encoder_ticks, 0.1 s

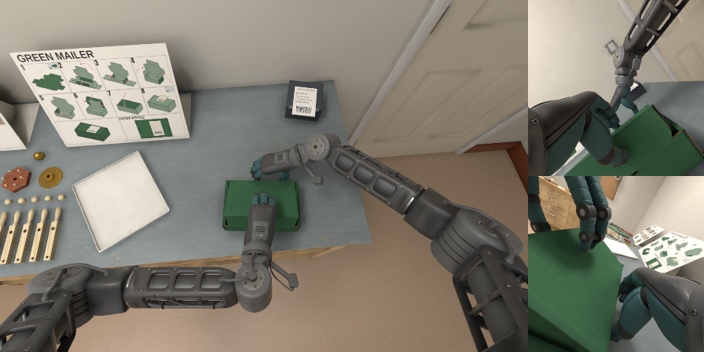R joints 47 27 -73 73 98 -50 -60, 493 -16 863, -11 14 -98, 8 99 13, 52, tips 14 14 125, 20 81 126, 4 80 125, -13 81 122. L joints 28 28 -89 119 -35 -87 83, 375 -6 941, 45 0 -90, -89 10 -44, 49, tips 15 -13 124, 21 -76 125, 4 -77 125, -12 -77 122. Torso joints 638. Base. Head 0 69. Camera 216 0 1616, 36 0 -93, 0 -100 0
2578,2350,1216,2874,3157,1480,1371,52,14,14,125,20,81,126,4,80,125,-13,81,122,2364,2363,1038,3406,1651,1056,2996,49,15,-13,124,21,-76,125,4,-77,125,-12,-77,122,638,0,0,2048,2047,2830

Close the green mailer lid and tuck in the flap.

2576,2351,1215,2877,3157,1479,1371,52,17,13,125,22,81,126,4,80,125,-13,81,122,2371,2364,1055,3415,1679,1057,2980,30,15,-24,123,21,-76,125,4,-77,125,-13,-77,121,638,0,0,2048,2049,2830
